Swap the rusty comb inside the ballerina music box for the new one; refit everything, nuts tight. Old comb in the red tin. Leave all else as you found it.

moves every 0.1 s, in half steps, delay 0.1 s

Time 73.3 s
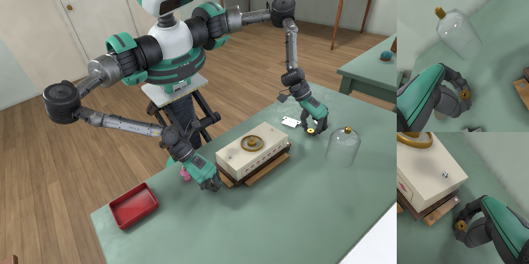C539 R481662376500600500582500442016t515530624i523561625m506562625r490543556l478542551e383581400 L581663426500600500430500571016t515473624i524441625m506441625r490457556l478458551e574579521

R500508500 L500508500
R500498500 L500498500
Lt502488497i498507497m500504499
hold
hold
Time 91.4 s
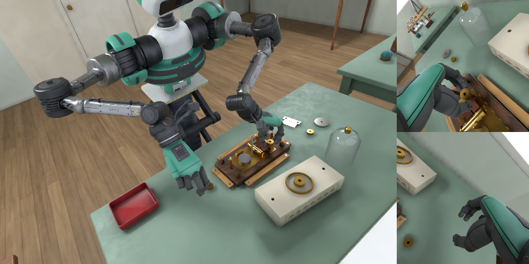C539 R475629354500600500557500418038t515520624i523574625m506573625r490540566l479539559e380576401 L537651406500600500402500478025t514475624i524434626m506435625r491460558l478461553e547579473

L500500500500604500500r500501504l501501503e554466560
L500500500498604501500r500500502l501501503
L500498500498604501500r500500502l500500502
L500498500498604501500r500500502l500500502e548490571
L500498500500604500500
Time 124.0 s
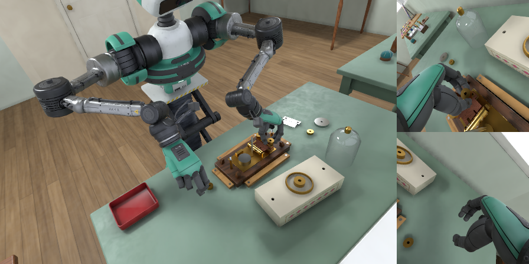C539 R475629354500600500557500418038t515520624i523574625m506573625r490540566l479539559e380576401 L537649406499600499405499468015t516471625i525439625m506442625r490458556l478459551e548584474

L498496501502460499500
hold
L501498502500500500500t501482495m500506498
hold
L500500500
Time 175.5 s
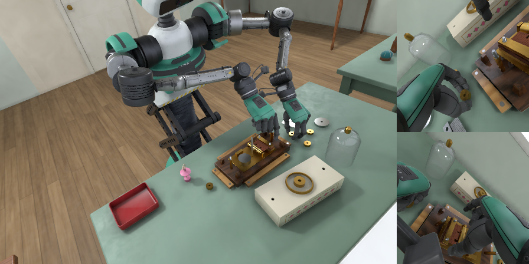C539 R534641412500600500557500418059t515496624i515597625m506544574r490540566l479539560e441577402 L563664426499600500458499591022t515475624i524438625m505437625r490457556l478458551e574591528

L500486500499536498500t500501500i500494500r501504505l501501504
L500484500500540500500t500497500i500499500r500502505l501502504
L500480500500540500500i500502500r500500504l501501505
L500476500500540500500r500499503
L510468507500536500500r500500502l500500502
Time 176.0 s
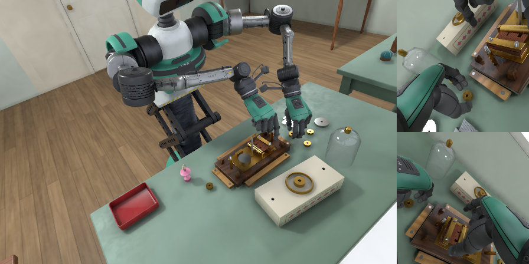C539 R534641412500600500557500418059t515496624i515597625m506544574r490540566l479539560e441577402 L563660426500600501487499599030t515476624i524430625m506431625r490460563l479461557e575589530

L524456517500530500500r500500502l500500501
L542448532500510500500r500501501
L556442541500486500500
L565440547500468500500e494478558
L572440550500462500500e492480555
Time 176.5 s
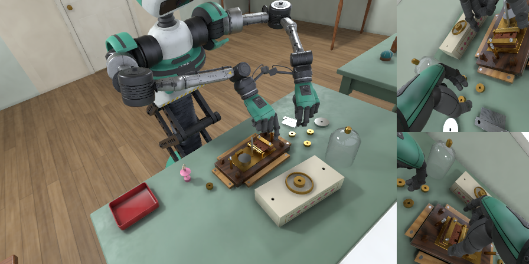C539 R534641412500600500557500418059t515496624i515597625m506544574r490540566l479539560e441577402 L569651430500600500504500600029t515476624i524431625m506431625r490460566l479461559e574586539

L572444550500462500500e490486549
L571446548501462502500
L562450542500460500500
L553460536502460499500
L541468527502462499500
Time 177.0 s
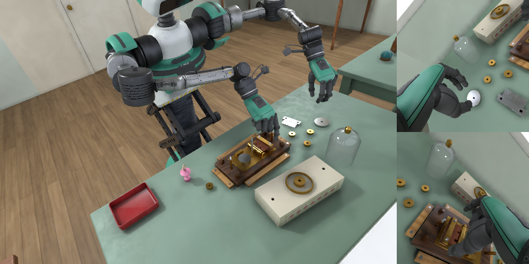C539 R534641412500600500557500418059t515496624i515597625m506544574r490540566l479539560e441577402 L589635444499600500467500594029t515476624i524431625m506431625r490460566l479461559e572582551

L531476520502462499500
L518484512500472500500
L508492504500486500500
hold
hold
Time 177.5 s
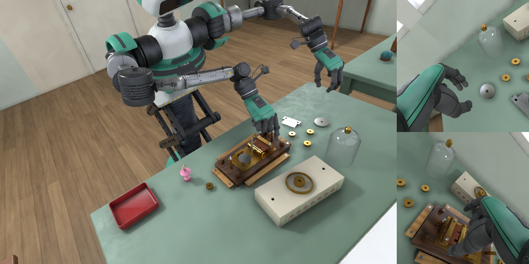C539 R534641412500600500557500418059t515496624i515597625m506544574r490540566l479539560e441577402 L596629448499600500443500582029t515476624i524431625m506431625r490460566l479461559e571581554

hold
hold
R500516500500498500500
R500534500
R498546501500498500500
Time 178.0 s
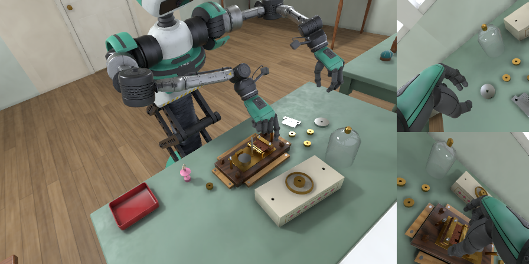C539 R534643412500600500558500418059t515496624i515597625m506544574r490540566l479539560e441577402 L596629448499600500443500582029t515476624i524431625m506431625r490460566l479461559e571581553

R500548500
R500542500
R498530501
R500514503
hold
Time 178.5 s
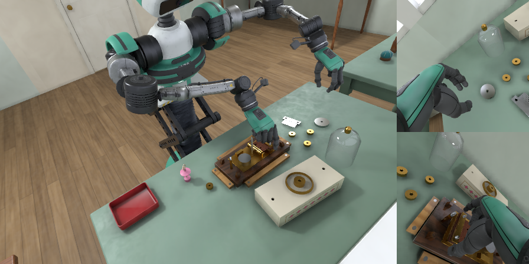C539 R534654412500600500558500419059t515496624i515597625m506544574r490540566l479539560e442583402 L596629448499600500443500582029t515476624i524431625m506431625r490460566l479461559e571581553

R500498500
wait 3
Lt501501500i500498500
Lt500508501i499489502m499509494
Lt500521502i496476502m499522477
Lt500531500i494469499m499522462
Lt500528497i494475496m502513463
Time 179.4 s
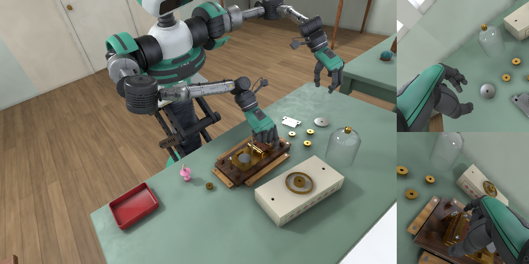C539 R534654412500600500558500419059t515496624i515597625m506544574r490540566l479539560e442583402 L596629448499600500443500582038t515484626i523419628m504443616r490460566l479461559e571581553

Li495487496m501502476
Lt500507498m500501489
Lm500501494
hold
hold
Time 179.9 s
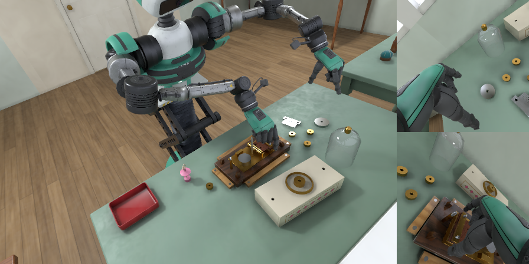C539 R534654412500600500558500419059t515496624i515597625m506544574r490540566l479539560e442583402 L596629448499600500443500582070t515512623i515397625m506456576r490460566l479461559e571581553

hold
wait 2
Rt500505500i500494500 Lt500492502i499505501
hold
Ri500495500 Li500501500
Rt500504500i500494500 Lt500493501i500501500m500500498r500499499l500500499
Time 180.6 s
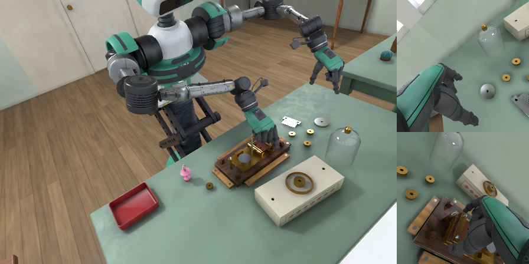C539 R534654412500600500558500419052t516501625i515592625m506544574r490540566l479539560e442583402 L596629448499600500443500582059t515505625i515405627m506457574r490460566l479461559e571581553

Rt500504500i500494500 Lt500499500i500497499m501500500r500500501l501500500
Rt500504500i500494500 Lt500498500i500497499r499500500
Rt500501500i500497500 Lt500502499i500492498m500500501r500500501l500500501
Rt499507500i500492500m500500498r500500499l500500498 Lt500501500
Rt500513500i501487500m500500497r500500497l501500497 Lt500494501i500499500m500500498r500500499l500500499
Rt500515500i501485500m500500497 Lt500501500i500499499m500499500r499500500l501500500
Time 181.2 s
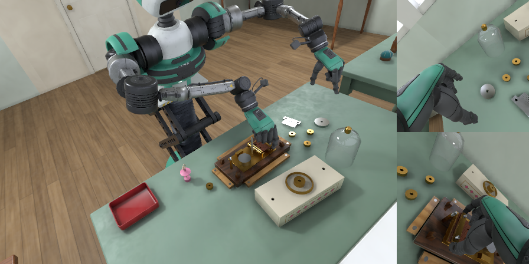C539 R534654412500600500558500419047t516503624i515588625m506544574r490540566l479539560e442583402 L596629448499600500443500582056t515503625i515405627m506457574r490460566l479461560e571581553

Rt501516500i501484500m500500497r500500497l501501497 Lt500497500m500500499r500500499
R500496500i501484499m500500497r500500497 L496502501t500493501i500503501m500500498r500499498l500499498
R500480500m500500497r500500497l500500498e500484500 L483512500500498500500t500487501i500508501m500500497r500500497l501500497
R499458498m500500497r500500497l500500498e493472497 L467524499500494500500t500489501m500500497r500500497l501500497
R495426496e484462494 L447538498500488500500t500493500i500505501m500500497r500500497l501500497
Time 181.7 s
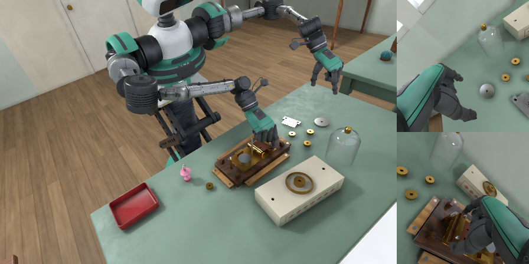C539 R534652412500600500558500419045t515504625i515586625m506544569r490540561l479540555e442582402 L595630448499600500442500582046t515494626i515410628m506456572r490459564l479461558e571582553

R489406488m500500497r500501497l500501498e475456493 L432550497500484500500t500512499i500488498m500500504r500500503l500500503
R476410470e463458489 L422554497500484500500t500515498i500489497r500500502l500500502
R465430454m500500497l500501498e447470484 L423554498500484500500i500491497r500500502
R451466434m500501498r500501499l500501498e435488480 L432548497500484500500r500500502l500500501
R441498419e427500480 L443542496500488500500
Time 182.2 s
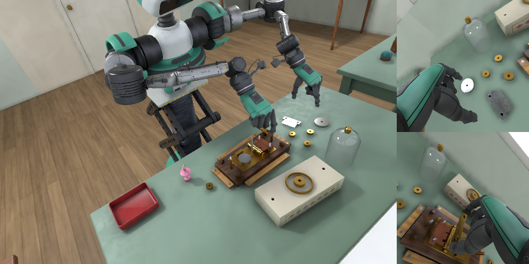C539 R530632407501600499558499419045t515504625i515586625m506544565r490541558l478541552e434573399 L578643448499600500432500574056t515502625i515404626m506456574r490460564l479461558e572584551

R436520413 L460530496500492500500
R436534413m500501499r499501499 L473520500500494500500l500500501
R434540414501502502500 L486508500
R434542414e435516495
R434542414 L500500500
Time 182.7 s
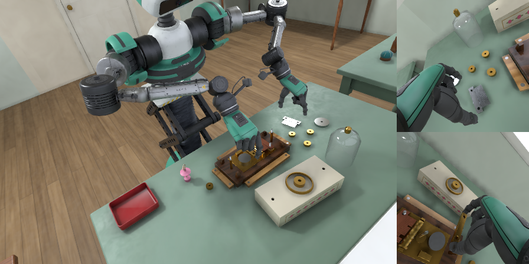C539 R514637385500600500558500418046t515504625i515586625m506545563r490542556l478542551e415576395 L568650447500600500427500568059t515503624i515402625m506456575r490460566l479461560e573585546

R437542415
R439548418
R444556424
R454564442e475522503
R468564461e487520502
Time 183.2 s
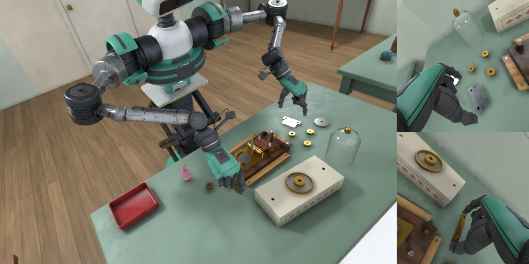C539 R498650363500600500557500418046t515504625i515586625m506545563r490542556l478542551e401582395 L568650447500600500427500568059t515503624i515402625m506456575r490460566l479461560e573586546

R485554482e500518500
R495542493
R502520499
hold
hold
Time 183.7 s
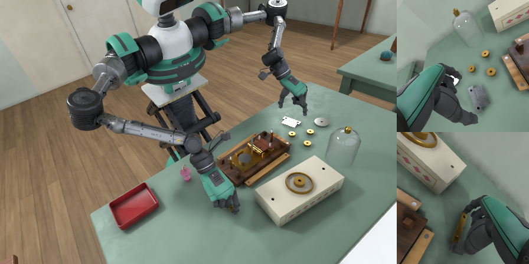C539 R494663357500600500557500418046t515504625i515586625m506545563r490542556l478542551e401586395 L568650447500600500427500568059t515503624i515402625m506456575r490460566l479461560e573586546

hold
R501500502
R500504500
R500508500
R500498500
R498498501
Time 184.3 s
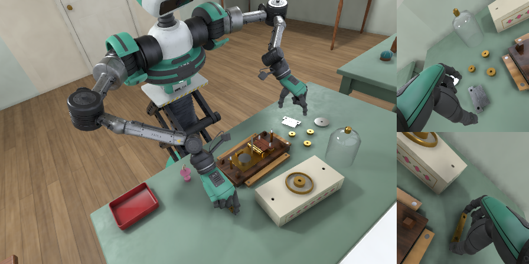C539 R494663357500600500557500418046t515504625i515585625m506545563r490542556l478542551e401587395 L568650447500600500427500568059t515503624i515402625m506456575r490460566l479461560e573586546

hold
Rt502516499i500485499r500501499
hold
hold
Ri501486499 L500502500
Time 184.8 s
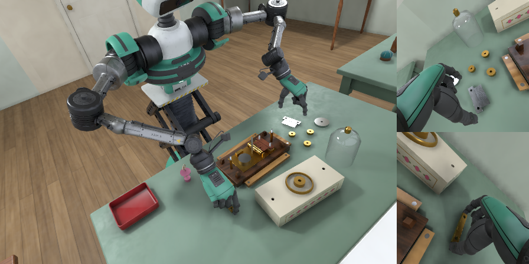C539 R494663357500600500557500418047t516504624i514586625m506545563r490543556l478542551e401587395 L568650447500600500427500568059t515503624i515402625m506456575r490460566l479461560e573586546

Rt500507500i501493500 L500516500500502500500
Rt499500500i501500500 L500534500500504500500
Rt500499500i500501500 L500546500
Rt500498500i500501500 L499550498
Rt500498500i500502500 L500542500
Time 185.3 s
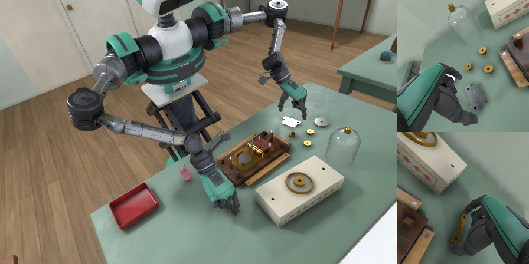C539 R494663357500600500557500418049t516503624i515587625m506545563r490543556l478542551e401587395 L568656447499600500428500570059t515503624i515402625m506456575r490460566l479461560e573587545

R500496500t500497500i500503500 L498530501
R500478500t499493500i500510500m500499505r500499502l500499501 L498516501
R501454502t499495500i500508500m500499506r500498506l501498505
R506430508m500500506r500499505l500499504
R512418521m500500506r500499503l500499503
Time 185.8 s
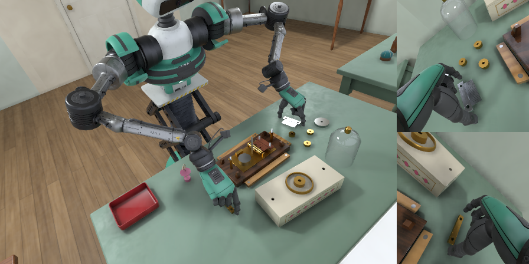C539 R494658357500600500557500418060t515496624i515596625m506544567r490542558l478540552e400585395 L568663447499600500428500570059t515503624i515402625m506456575r490460566l479461560e573589544

R529422541m500499505r500498503l501498503e507466500
R544438559500500500500t500501500m500499504r500498504e528470498
R556460576l501499502e544478496
R562476584r500500502l500500501e554488496
R564488587r500501501l500501501e562492498
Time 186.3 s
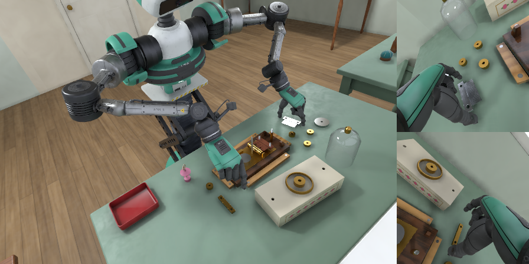C539 R503641369500600499557499418059t515496624i515597625m506544574r490539564l479538558e404578395 L568663447499600500428500570059t515503624i515402625m506456575r490460566l479461560e573589544

R564492587r500501501e567492501
R564496587l500501501e571498504
R564494587e575496509
R564498587e577500512
R562494584e576496517
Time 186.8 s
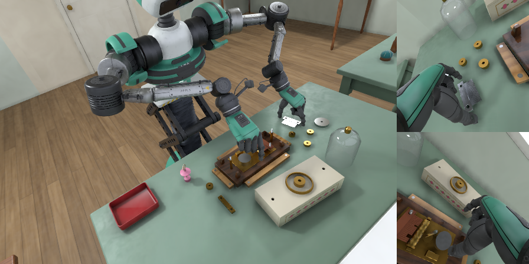C539 R519640392500600500557500418059t515497624i515597625m506544574r490540566l478539559e422577396 L568663447499600500428500570059t515503624i515402625m506456575r490460566l479461560e573590544

R553502575e570502519
R544502562e557504518
R531510544e542508514
R520512528e530506511
R509508513
